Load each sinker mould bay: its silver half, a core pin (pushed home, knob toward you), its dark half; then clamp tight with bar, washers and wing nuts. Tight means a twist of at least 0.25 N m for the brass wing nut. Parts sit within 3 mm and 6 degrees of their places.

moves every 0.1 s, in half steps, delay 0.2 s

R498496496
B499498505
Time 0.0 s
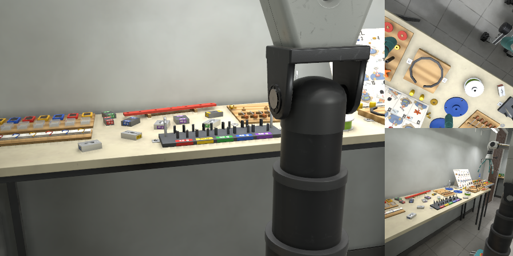C516 R658516527500600500402500479175t500404700i583548700m417548700e687453441

B498494518
R500498498 B496488535
B495483551
B494479562
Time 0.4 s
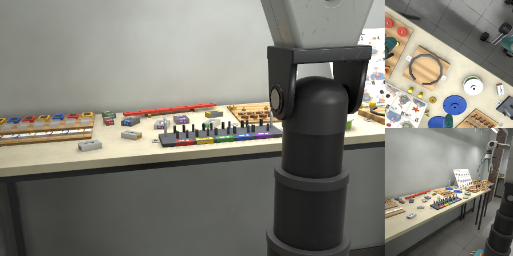C516 R653515532500600500403500474175t500404700i583548700m417548700e688453447

R502500500 B493476569
B493476570
B493478566
B495482556
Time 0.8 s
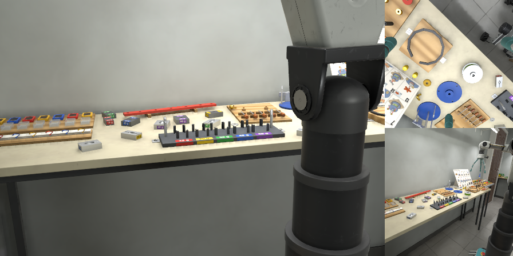C516 R638516553500600500411500454175t500404700i583548700m417548700e688453473

B496487542
B498493524
B499497512
B498498516
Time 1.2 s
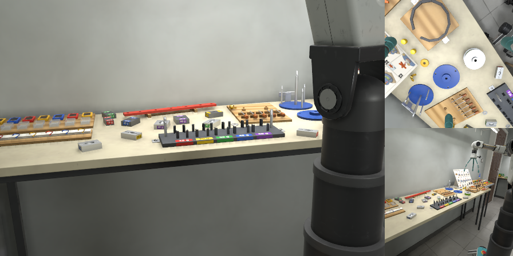C516 R627516562500600500416500445175t500404700i583548700m417548700e685453491

B497495532
B495491549
B494488561
B494487566
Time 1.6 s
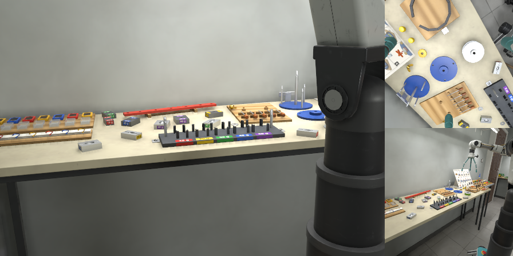C516 R613515567500600500423500437175t500404700i583548700m417548700e680453501

B494488565
B495490558
B496492546
B498495528
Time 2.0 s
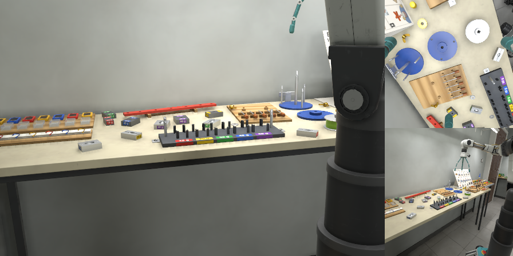C516 R593516575500600499434500425175t500404700i583548700m417548700e668453522

hold
hold
hold
hold
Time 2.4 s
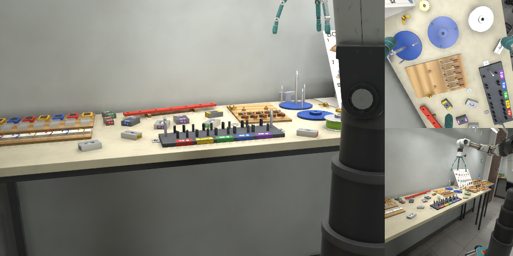C516 R586516576500600500437500422175t500404700i583548700m417548700e664453527

hold
hold
R478514493500498500500t500504500i496498500m504498500
R453532488t500510500i491495500m509495500
